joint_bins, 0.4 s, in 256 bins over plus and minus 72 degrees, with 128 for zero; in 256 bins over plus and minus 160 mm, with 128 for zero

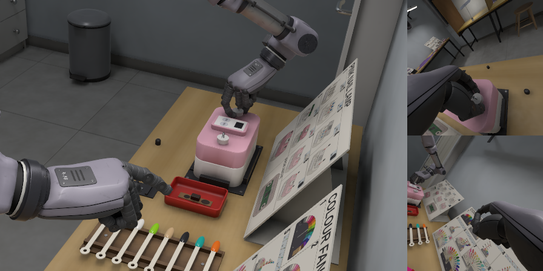R joints -34 23 127 66 -38 -53, 329 -200 293, 35 33 -88, 64 60 48, 0, tips 32 78 95, 26 110 122, 5 41 64, -11 37 59, -27 36 54. L joints 27 23 30 35 -96 -163, 327 464 114, 0 0 -100, 74 67 0, 22, tips 18 -28 124, 22 -67 125, 5 -65 125, -12 -43 55, -28 -40 51. Torso joints 700. Base. Camera 539 -686 759, -21 82 -53, 95 30 10

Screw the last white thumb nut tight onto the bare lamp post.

128 128 128 128 128 128 0 128 128 128 128 128 128 128 128 128 128 128 128 128 128 128 115 136 146 159 132 163 102 126 135 128 129 122 128 128 121 128 128 129 133 129 130 133 128 128 128 128
